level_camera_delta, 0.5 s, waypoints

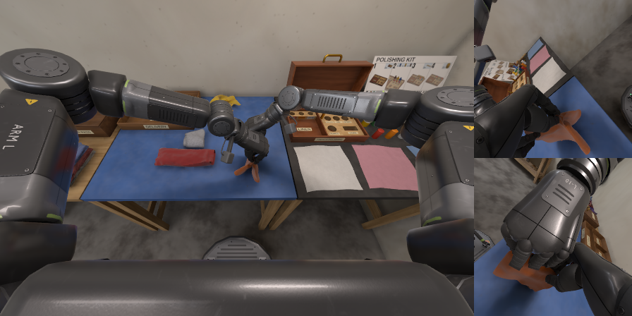R 63 480 404, 0 100 0, -100 0 0, 0, tips 15 37 125, 21 52 126, 4 52 126, -13 49 122, -28 50 109. L 62 468 320, 0 100 10, -100 0 0, 0, tips 13 -40 125, 21 -52 126, 5 -52 126, -13 -47 122, -28 -49 109. Base. Head 0 54. Camera 624, 0 82 58, 100 0 0

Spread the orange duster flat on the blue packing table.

R500501499500500500516t500494499i500511499m500511499r501513500l501514500 L500500500t504476490i499513495m500507497r500499500l500499500 B500500500
